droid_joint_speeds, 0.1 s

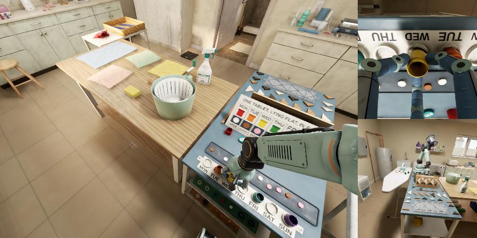R joints -27 18 124 -9 30 -24, 326 179 48, -1 0 -100, 53 85 0, 28, tips 0 -22 145, 19 11 146, -20 11 145. Torso joints 202. Base. Camera 38 256 665, 51 38 -77, 60 -80 0

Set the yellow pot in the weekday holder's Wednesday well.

[-0.01, 0.07, -0.01, -0.02, -0.06, 0.04, 0.90, 0.000, 0.000, 0.000, 0.000, 0.000, 0.000, 0.000, 0.000, 0.000, 0.000, 0.000, 0.000, 0.00]
